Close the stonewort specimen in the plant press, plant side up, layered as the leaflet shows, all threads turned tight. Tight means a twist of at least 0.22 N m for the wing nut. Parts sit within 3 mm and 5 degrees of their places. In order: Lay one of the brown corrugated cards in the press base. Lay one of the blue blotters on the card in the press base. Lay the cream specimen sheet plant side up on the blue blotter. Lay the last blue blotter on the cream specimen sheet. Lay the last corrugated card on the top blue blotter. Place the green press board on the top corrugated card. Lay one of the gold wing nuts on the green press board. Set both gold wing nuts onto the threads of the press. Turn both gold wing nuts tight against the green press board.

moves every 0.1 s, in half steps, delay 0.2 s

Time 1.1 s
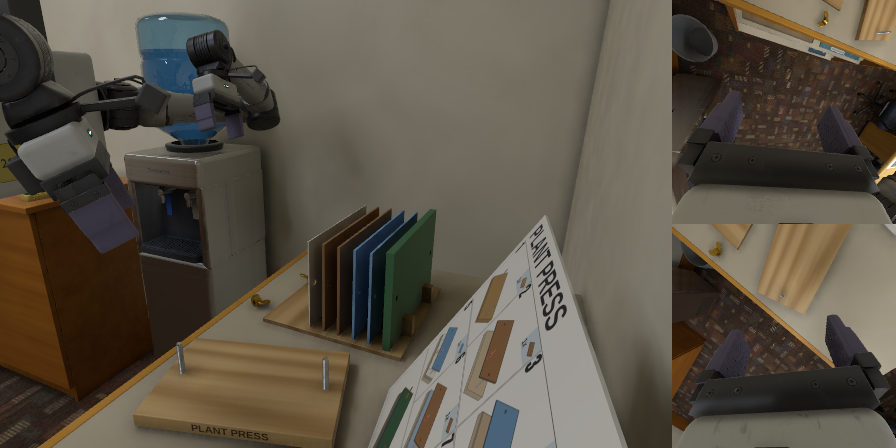C518 R441533360533592521543505410094e354525331 L439523484516593467467474409094e445515572

hold
R500496500 L500496500
R500486500e500486500 L500486500e500486500
R500472500e500470500 L500472500e500470500
R500458500e500458500 L500458500e500458500
R500448500e503454500 L500448500e500454497
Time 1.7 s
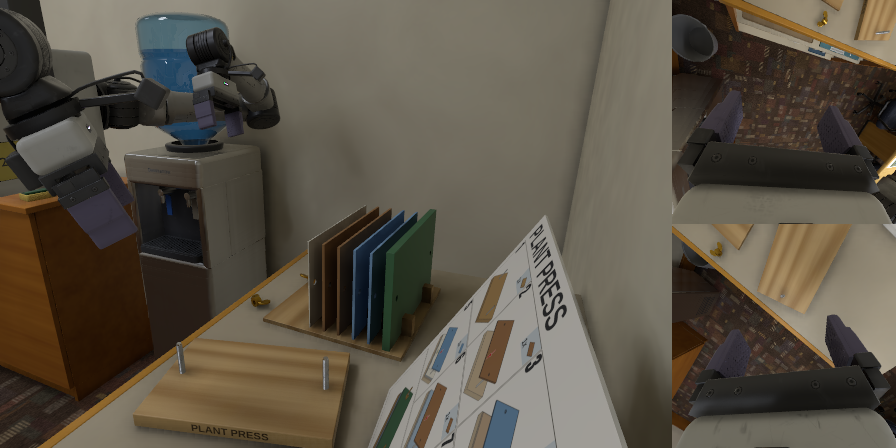C518 R441530360533592521543505410094e354522331 L439520484516593467467474409094e445512572

R500448500e504454501 L500448500e503454497
R500454500e503456500 L500454500e501456499
R500464500e500464500 L500464500e500464500
R500464500e500464500 L500464500e500464500
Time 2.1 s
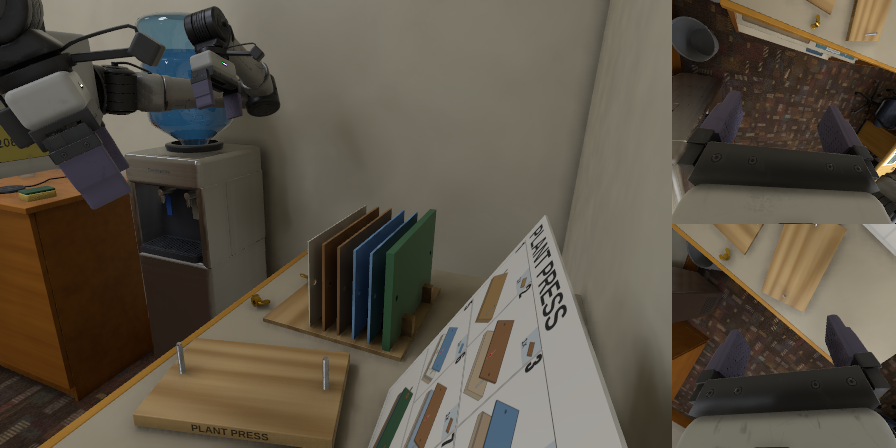C518 R441520360533592521543505410094e354512331 L439509484516593467467474409094e445502571

R500464500e500464500 L500464500e500464500
R500466500e500466500 L500468500e499466501
R500468500e500466500 L500468500e499466501
R500464500e500464500 L500464500e500464500
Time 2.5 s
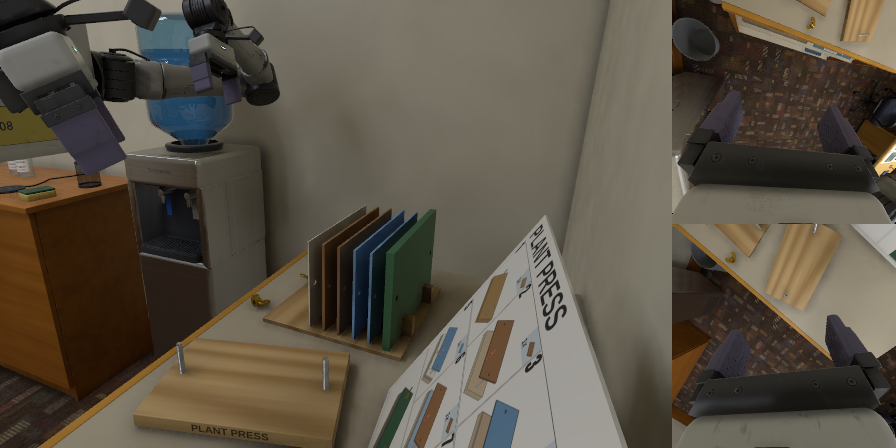C518 R441513360533592521543505410094e354505331 L439502484516593467467474409094e445495571

R500462500e500462500 L500462500e500464500
R500462500e500460500 L501462499e500462500
R500462500e500460500 L500460500e500460500
R500466500e500462500 L500466500e499462501
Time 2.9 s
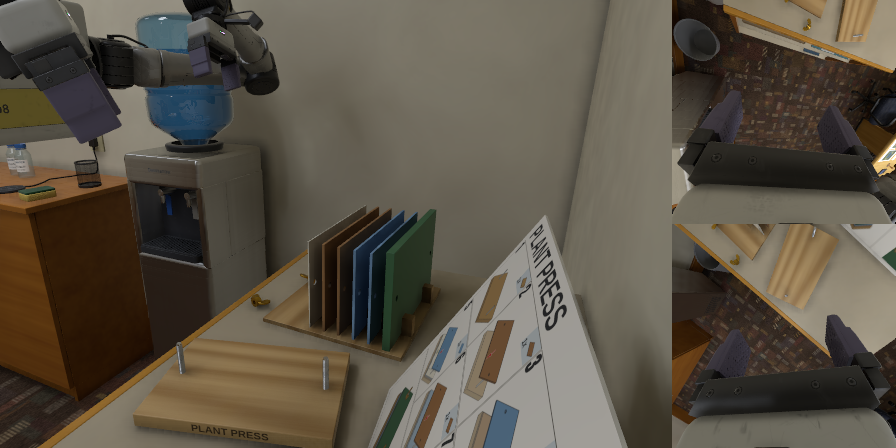C518 R441505360533592521543505410094e354497331 L439494484516593467467474409094e445487571

R500476500e497470500 L500476500e496470504
hold
hold
hold
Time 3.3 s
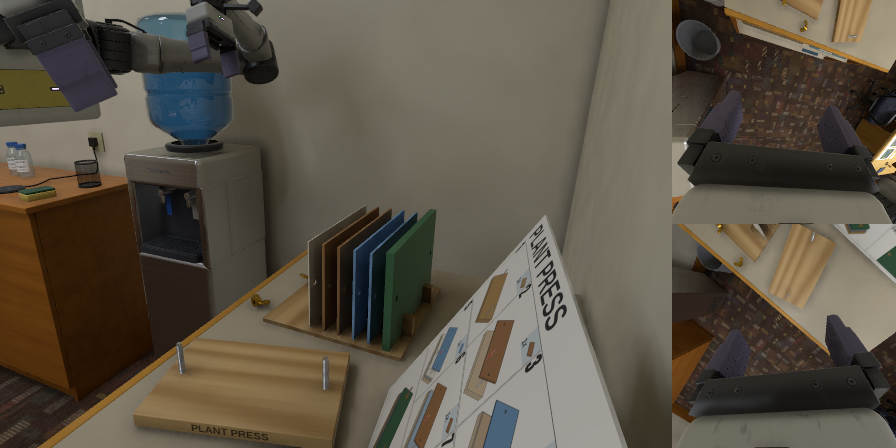C518 R441500360533592521543505410094e354491332 L439489484517593467467474409094e445481572

hold
hold
B501500498
B507500489
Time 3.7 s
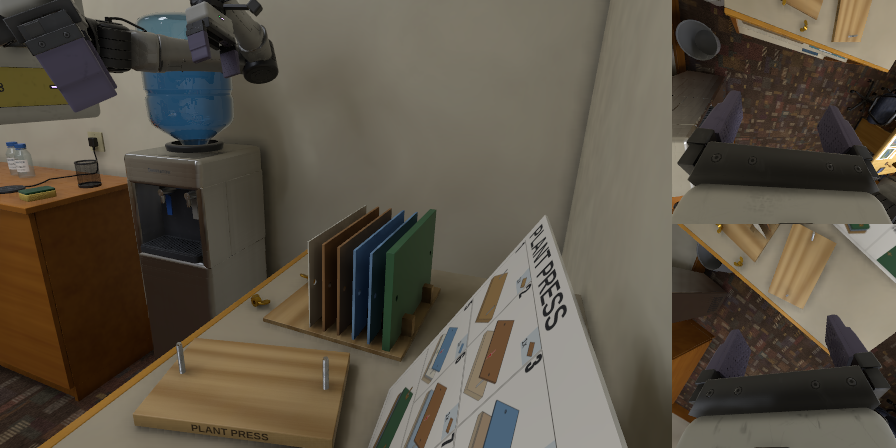C518 R441500360533592521543505410094e354491331 L439489484516593467467474409094e445481572

B517500475
B529500458
B538501445
B545503434
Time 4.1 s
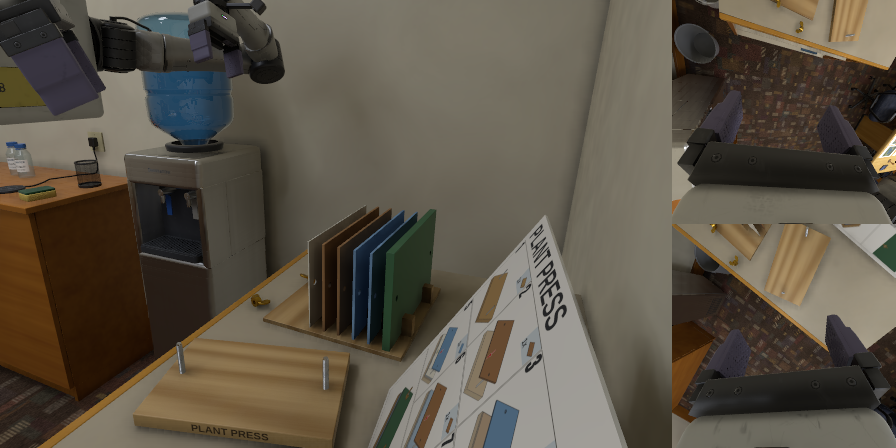C518 R439500351534592519537505407094e350491328 L445490475514593466461474412094e457481562

B549505428
B550508426
R501498499 B548510429
B543511435
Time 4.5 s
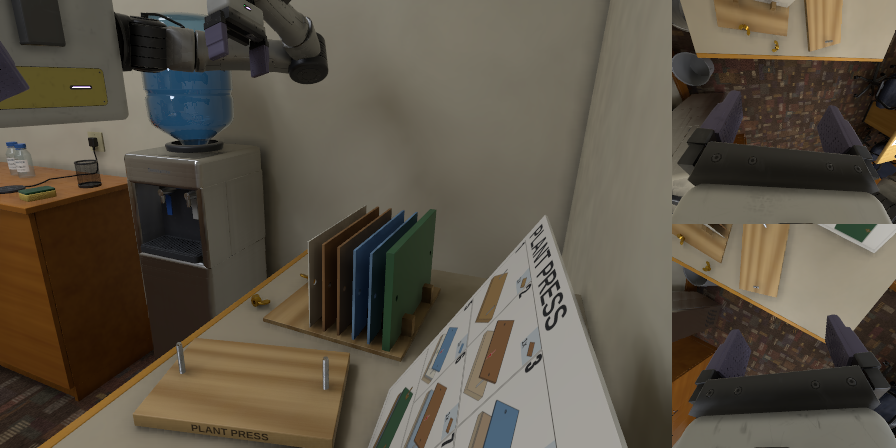C518 R431500325537592511518505402094e339491320 L461489445507593464444473421094e490481528

B536511445
B527510458
B516507473
hold
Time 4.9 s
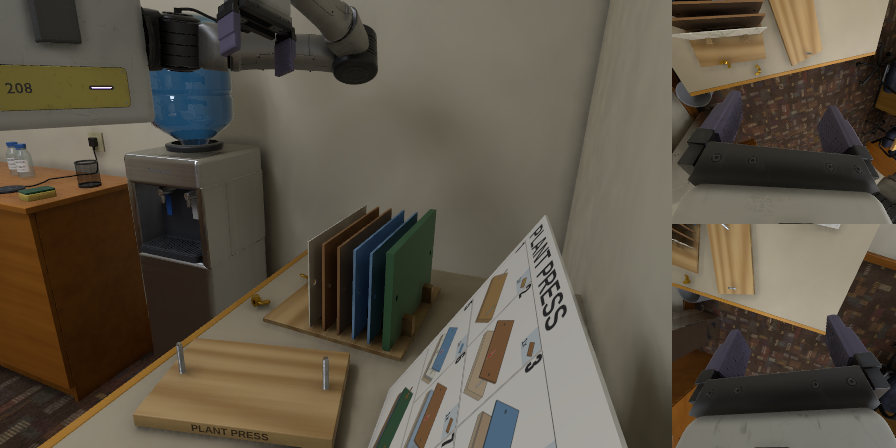C518 R422500308539592505502505400094e331491318 L472489421501593463432474432094e514481498

hold
hold
hold
hold
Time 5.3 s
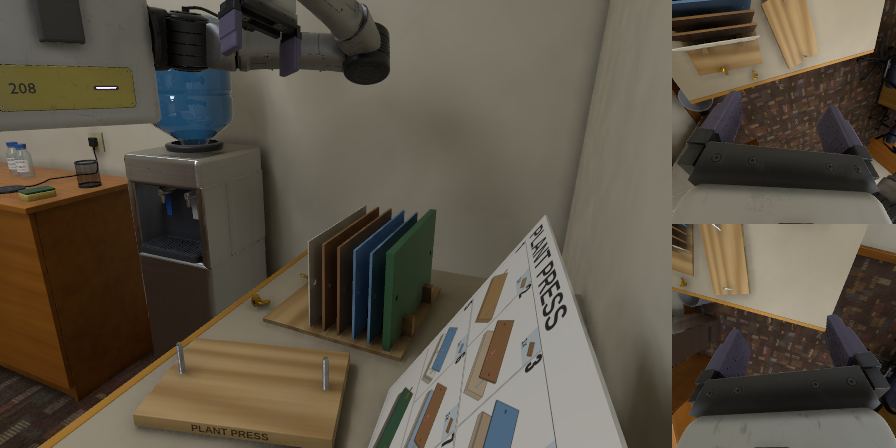C518 R420500307539592505500505400094e330491318 L472490419500593463431474433094e516481495

hold
hold
R515510511501494499500 L508508497502488507460
R534520523501488496500 L520518493505474515460
